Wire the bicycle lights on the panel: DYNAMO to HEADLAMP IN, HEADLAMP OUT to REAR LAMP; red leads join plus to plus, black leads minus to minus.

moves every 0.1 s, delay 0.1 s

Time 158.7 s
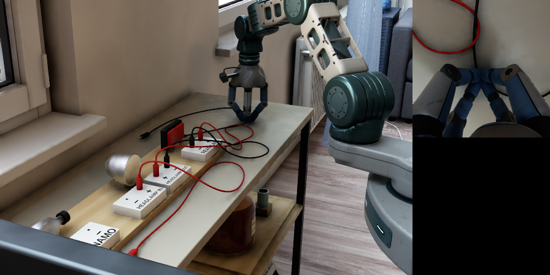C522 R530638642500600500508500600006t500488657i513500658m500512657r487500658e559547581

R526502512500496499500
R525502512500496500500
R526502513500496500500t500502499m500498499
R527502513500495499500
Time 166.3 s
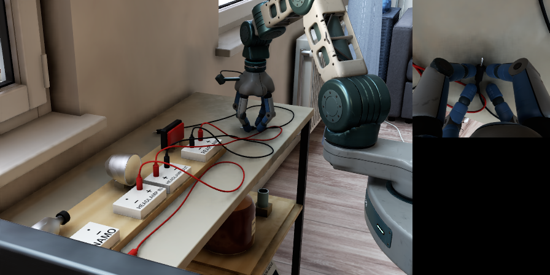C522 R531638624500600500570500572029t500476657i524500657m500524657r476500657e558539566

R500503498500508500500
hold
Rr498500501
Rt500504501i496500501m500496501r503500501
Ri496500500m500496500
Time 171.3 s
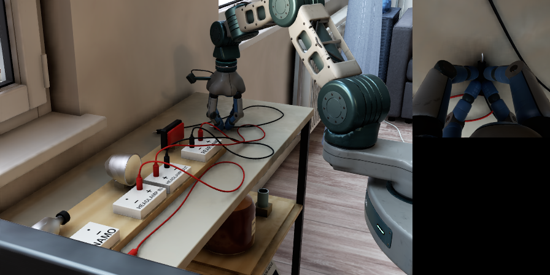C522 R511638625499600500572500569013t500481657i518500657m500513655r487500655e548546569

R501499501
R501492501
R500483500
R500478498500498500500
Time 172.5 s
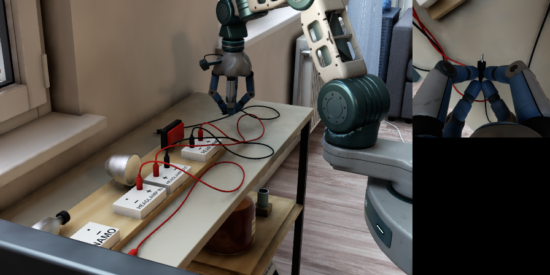C522 R517620610500600500502500600012t500481657i518500657m500512655r488500655e556533554

R515487447500478500500
R512490446500484499500
R507494444499489499500
R502497444499493499500
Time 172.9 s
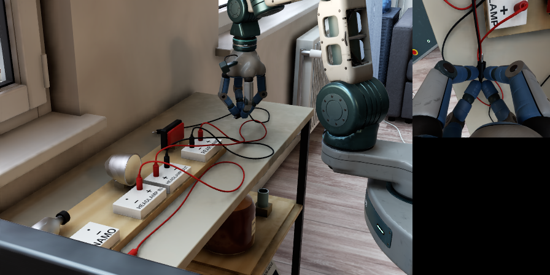C522 R522616588499600501476499597012t500481657i518500657m500512655r488500655e565526534

R495499444499496499500
R489500444499498499500
R484501445499498500500
R480501446499498500500
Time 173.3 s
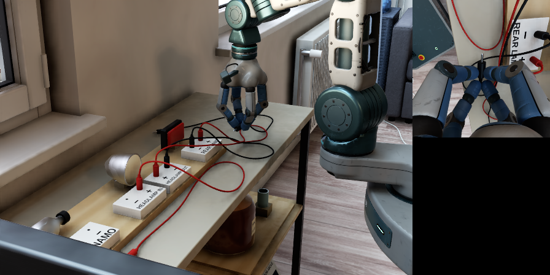C522 R518616564500600501471499596012t500481657i518500657m500512655r488500655e569525519

R477501447
R476502447
R476502448
R476501448
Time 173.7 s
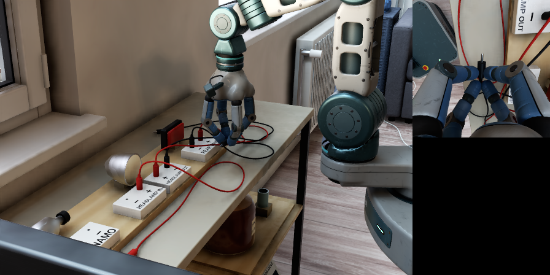C522 R508617541500600500470500595012t500481657i518500657m500512655r488500655e567525511

R477501448
R477501447
R477501447500501500500
R477501447500502500500
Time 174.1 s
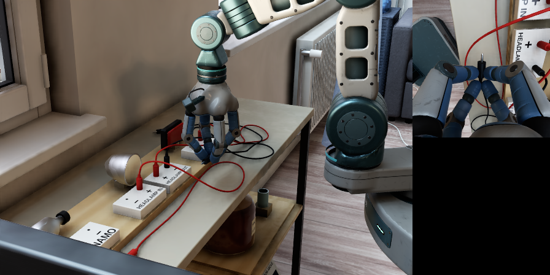C522 R498617519501600500471500596012t500481657i518500657m500512655r488500655e563525504

R477502448500503501500
R477503448499504501500
R476506449499506501500
R476510450500509501500
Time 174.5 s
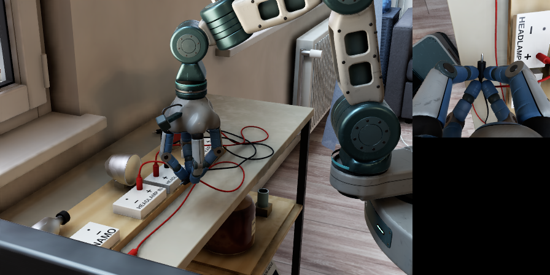C522 R488619497501600500477500597012t500481657i518500657m500512655r488500655e555527496

R475513451500514501500
R473513452500518500500
R471510454499522500500
R470507457499526501500
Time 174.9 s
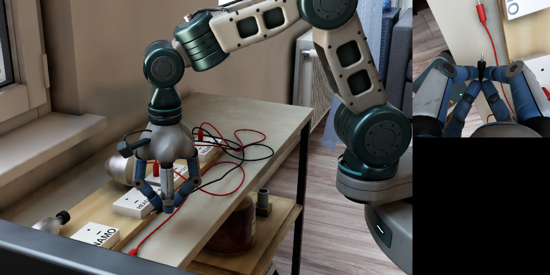C522 R476624476501600500503500600012t500481657i518500657m500512655r488500655e542533486

R474504468500529501500
R479502480500530501500
R487501492500524501500
R494500501500518501500
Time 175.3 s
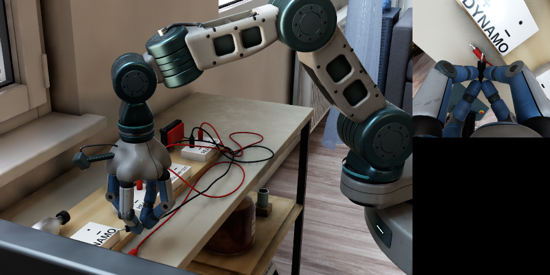C522 R468625466501600500541499591012t500481657i518500657m500512655r488500655e535539480

R498500511500521501500
R499499520500527501500
R502500531500531501500
R505500538500531500500
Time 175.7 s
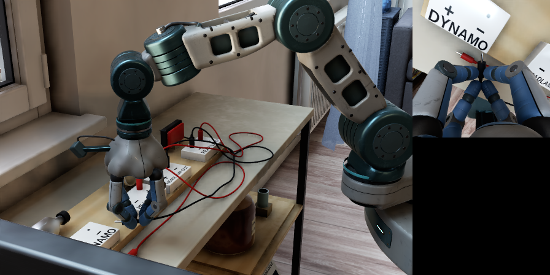C522 R467625474500600500572500570012t500481657i518500657m500512655r488500655e536538483

R505500540500527500500
R504501537500522500500
R503502531500516500500
R501503526500512500500
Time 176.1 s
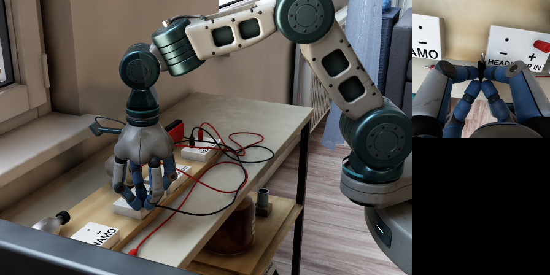C522 R469626490500600500591500542012t500481657i518500657m500512655r488500655e537537490

R500502521500508500500
R500502517501505500500
R500501510
R500501504500501500500
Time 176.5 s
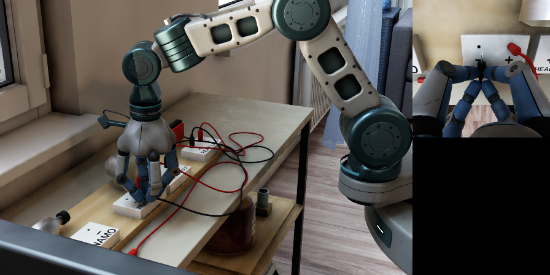C522 R469626497500600500594500534012t500481657i518500657m500512655r488500655e537537493

hold
hold
R502502498i495500498r500500501
R504504497t500503498m500501500r499500500
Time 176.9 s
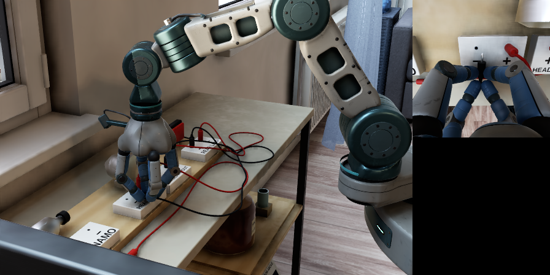C522 R469627497500600500594500534012t500481657i518500657m500512655r488500655e537536493

R503504498t500502499i497500499m500502501r498500501
Rt500501500i499500500m500505502r496500502
R500502500t500500501i501500500m500506502r494500502
Rm500505502r495500502
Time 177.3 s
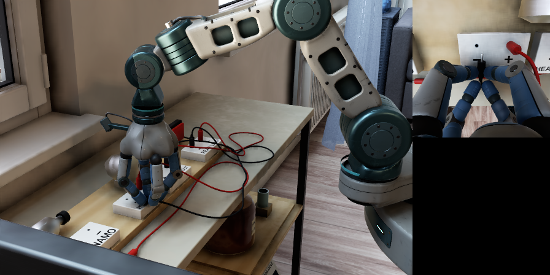C522 R470628496500600500594500534017t500481658i519500658m500516656r484500656e537536492

R500503500
R501505500501500501500
R502506499503500506500
R503507499506500512500t500499500i499500500
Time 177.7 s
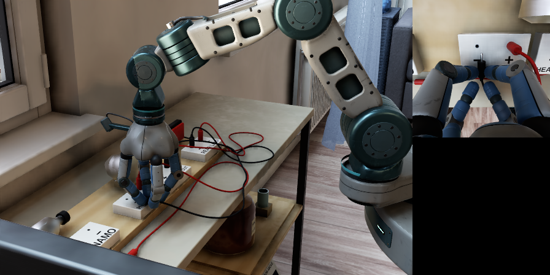C522 R470628496495600502594504534018t500482657i520500657m500518657r481500657e539535491

R503507499508500516500t500499500
R503507499509500516500
R502508499508500516500m500501501
R502508499508500517500
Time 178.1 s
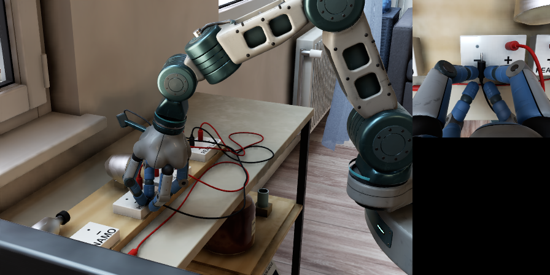C522 R471629496471595513591522535019t500481657i519500657m500519657r481500657e551531485

R502508500508500517500i500500501
R501508500509500516500
R501508500509500516500
R501507500508501516500
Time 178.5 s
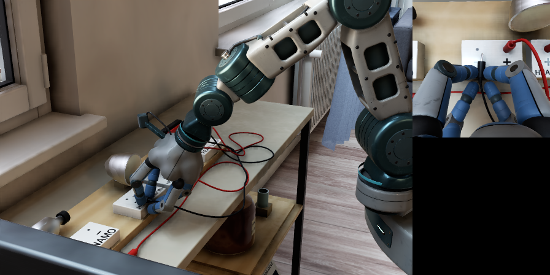C522 R470630496449582524583540539021t500480658i518500657m500520658r481500657e557529479

R501507500508500516500
R500507500507500515500
R501505500504500510500i500500501
R500503500
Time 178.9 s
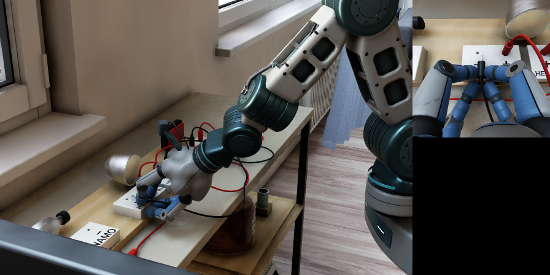C522 R471632496433567532573553544021t500480658i520500658m500520658r481500657e557531474

Rt500502500i499500500
hold
Ri498500499
R500502500t500502499
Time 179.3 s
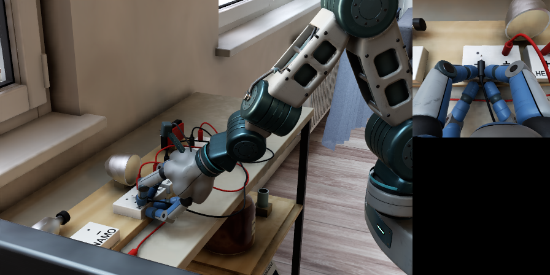C522 R471632496433567532573553544021t500480658i520500659m500520658r481500657e557531473

R501501500t500503499i496500499m500498499r501500500
R502500500t500505498i492500497m500494497r505500498
R503500499t500506497i490500495m500492496r507500496
Rm500493497r506500497
Rt500505498i491500496
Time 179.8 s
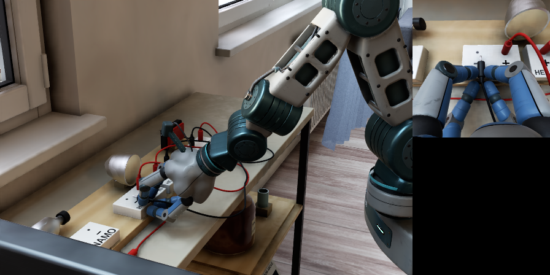C522 R471631496433567532573553544013t500482657i519500658m500514655r486500655e557531473

hold
hold
R500500500
R500497500
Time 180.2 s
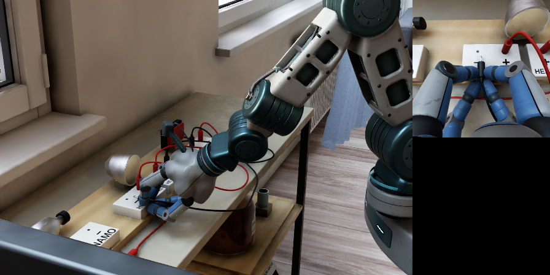C522 R471631495433567532573553543011t500482657i519500658m500512655r487500655e557531473

R500493500500500499500
R498487502497499493500
R496483503494497486500
R494484505492496483500
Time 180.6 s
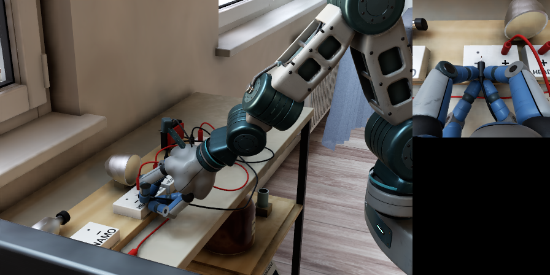C522 R471629495436570530575550543011t500482657i518500658m500512655r487500655e560529475

R493489505492496482500
R491492507492496482500
R491492507493496482500
R490492508493496482500
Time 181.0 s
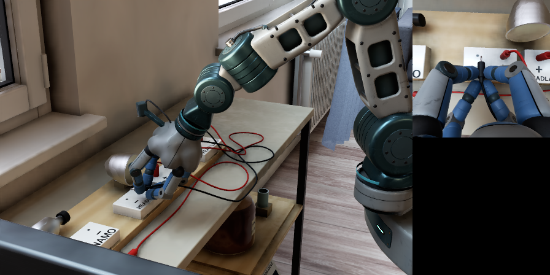C522 R469624498457588518584533543011t500482657i518500658m500512655r487500655e557528484

R490493507493496482500
R490495508493497482500
R491495506493497482500
R493496505493496482500
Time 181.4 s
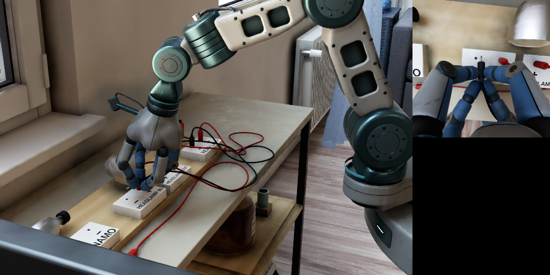C522 R466621500481598507588514544011t500482657i518500658m500512655r487500655e543533492

R494496504494496483500
R497498502497498489500
hold
hold
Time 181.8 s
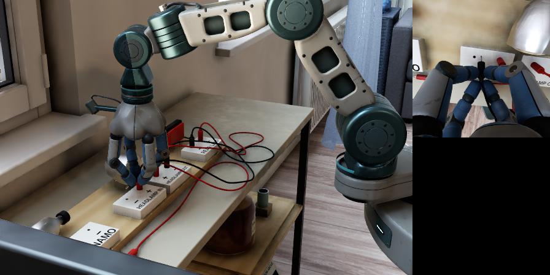C522 R464620502500600501588499548011t500482657i518500658m500512655r487500655e534538496

hold
R498502494497500494500
R498504489496500489500
R498508493497500491500
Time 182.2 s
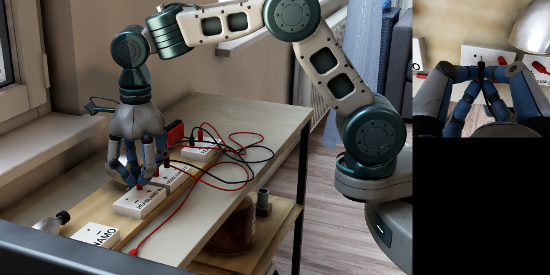C522 R464620500506600498588496548011t500482657i518500658m500512655r487500655e529541497

R500509498
R500507500
R499505500
R496502501501500502500
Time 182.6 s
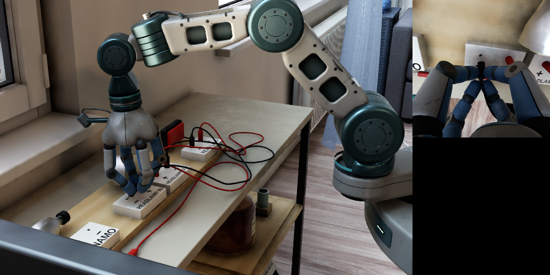C522 R464624498511599497587492548011t500482657i518500658m500512655r487500655e527543498

R494501502501500503500
R493500502501500503500
R493501503501500504500
R493502502501500504500r503500499
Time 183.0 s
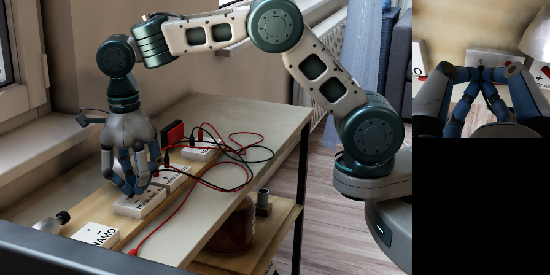C522 R462624499507600498588495548011t500484657i514500656m500514655r486500655e527543497

R492503502501500504500
R491504503502500504500
R492504503502500504500t500502499
hold
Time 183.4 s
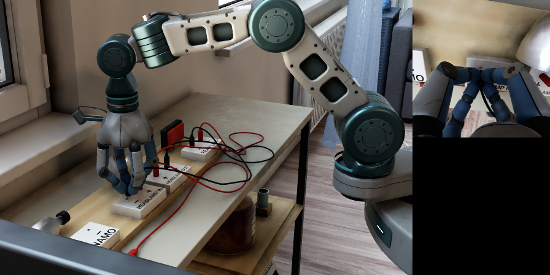C522 R458624500502600500588499548010t500485656i513500656m500514656r485500656e528543497

hold
Ri498500499m500498499r503500499
Rt500501500i499500500m500499500r502500500
hold
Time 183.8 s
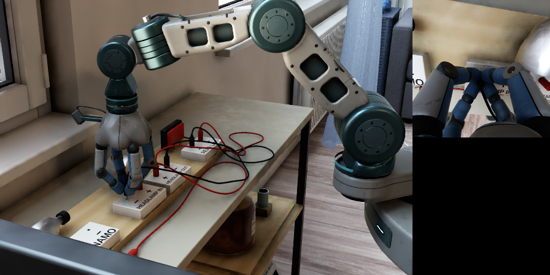C522 R458625501500600500588500548010t500485656i513500656m500514656r485500656e528543497

Rr502500499
R499501500t500503499i495500498m500495498r506500497
R499502501t500506497i490500495m500490495r510500495
R499504502t500507496i489500494m500489494r511500494
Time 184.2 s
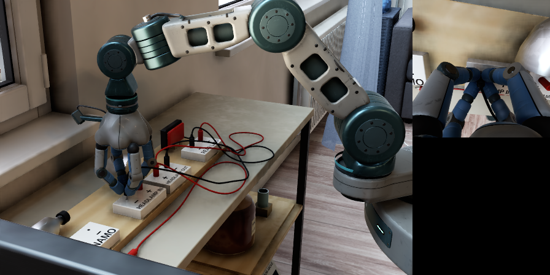C522 R458625501500600500588500548010t500485656i513500656m500514656r485500656e527543497

R499506501t500508496i487500493m500487493r513500493
R499508501t500509495i486500492m500486492r515500492
R499510500t500510495i484500491m500484491r516500491
R500510501
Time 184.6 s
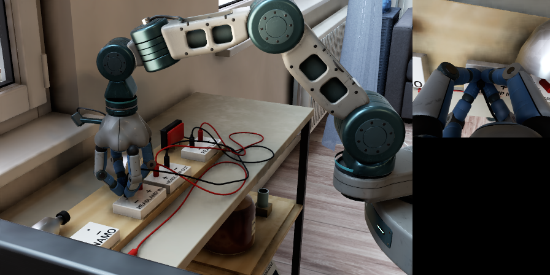C522 R457626501500600500588500548008t500486656i512500656m500513655r486500656e527543497

R500512501r516500491
R500513500
R500511500
hold
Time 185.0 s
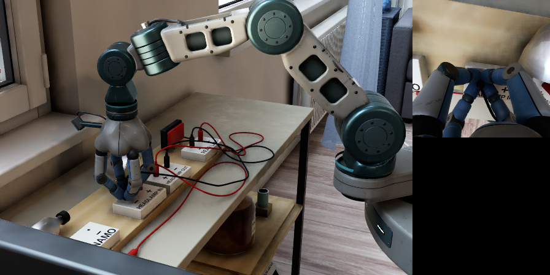C522 R457628501500600500588500548007t500487656i512500655m500513655r486500655e527543497

hold
R500504501
R500499501m500485492
R500498501t500506497i490500495m500490495r511500495
Rt500498500i500500499m500500499r501500499
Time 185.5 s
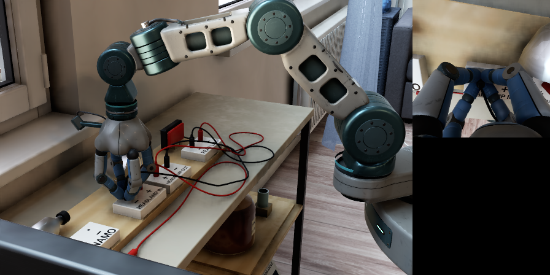C522 R457627501500600500588500548008t500486656i512500656m500513655r486500656e527543497

Rt500494502i508500502m500507502r494500502
Rt500493502i509500502m500508502r493500502
Ri508500502m500508502r494500501
Ri504500500m500504501
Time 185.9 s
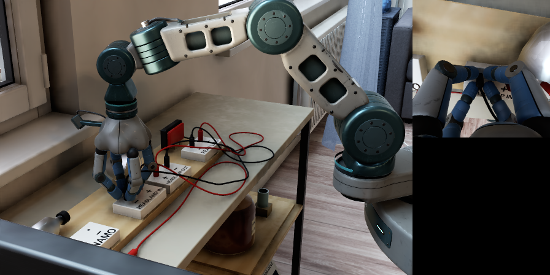C522 R457627501500600500588500548022t500480658i520500657m500520657r480500658e527543497

Ri501500500m500501500r499500500
hold
Rr501500500
hold
R500499500t500497500i503500500m500503500r497500500
R500494500
R500488500
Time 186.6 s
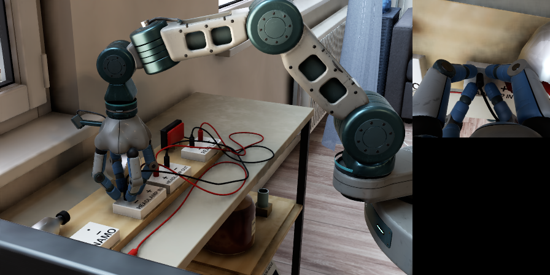C522 R457626501500600500588500548027t500477658i523500657m500523657r477500657e527543497

R501482499
R502477499
R504473498
R505472500
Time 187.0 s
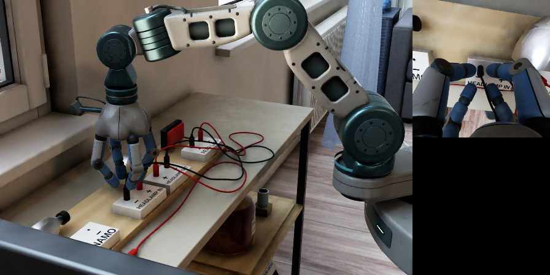C522 R458617501500600500588500548029t500476658i524500657m500524657r476500658e529541497

R506473507
R506474518500501500500
R509477534500503500500
R512481546500504499500
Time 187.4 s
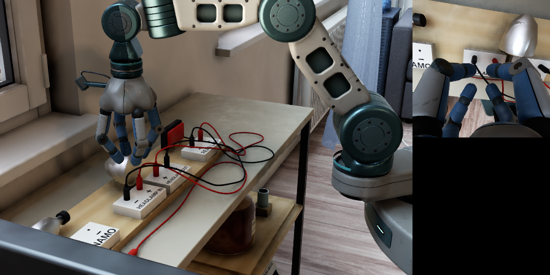C522 R461606508499600501589500546029t500476658i524500657m500524657r476500658e533537500

R514486554499504499500
R514490557499504500500
R515493559500504500500
R515495558500504499500
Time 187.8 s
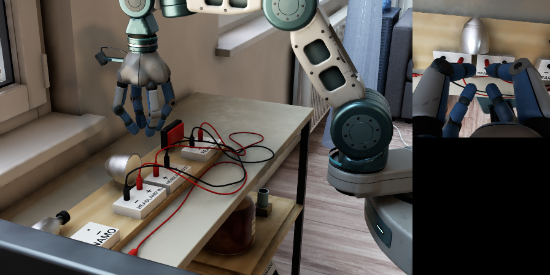C522 R466601528500600500591501542029t500476658i524500657m500524657r476500658e536536508

R515497558500505500500
R516499559500506500500
R516501559501506500500
R515504559501505500500
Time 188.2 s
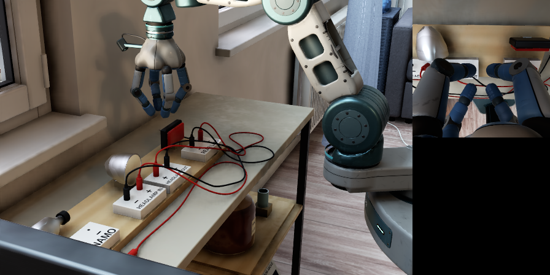C522 R473600553500600500594500534029t500476658i524500657m500524657r476500658e538535520

R515506558500505500500
R515507558500505500500
R515509558500505500500
R514512557500505500500
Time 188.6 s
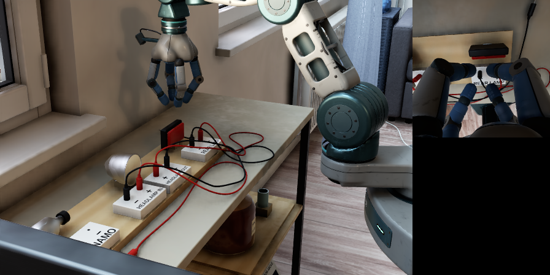C522 R480603581500600500596500527029t500476658i524500657m500524657r476500658e538539538

R514516556501504500500
R514520552501504500500
R512523544501503500500
R509525535500503500500
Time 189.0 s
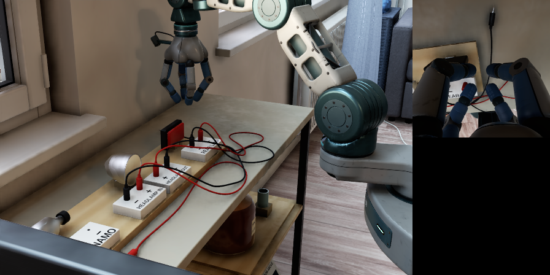C522 R486612603501600500598499521029t500476658i524500657m500524657r476500658e537545552

R505526523
R503525514
R502516506501501501500
hold
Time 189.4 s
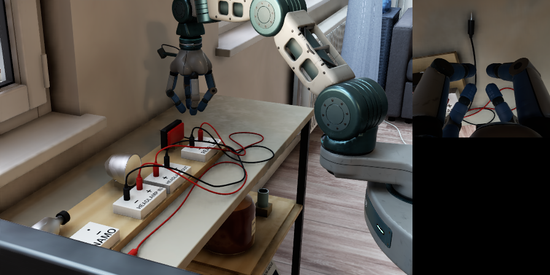C522 R488621610500600500598500519029t500476658i524500657m500524657r476500658e537549558

hold
hold
B501500500
B509500500
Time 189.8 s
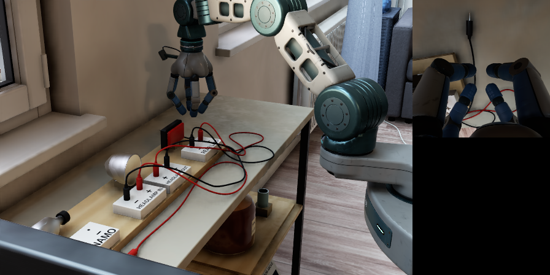C522 R488621610500600500598500519029t500476658i524500657m500524657r476500658e537548557

B522500500
B531500500
B528500501
B515500501
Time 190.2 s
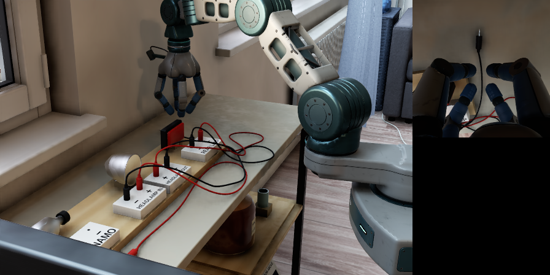C522 R476622610500600500598500519029t500476658i524500657m500524657r476500658e526548557

R502498500500500500500
hold
hold
R499501500
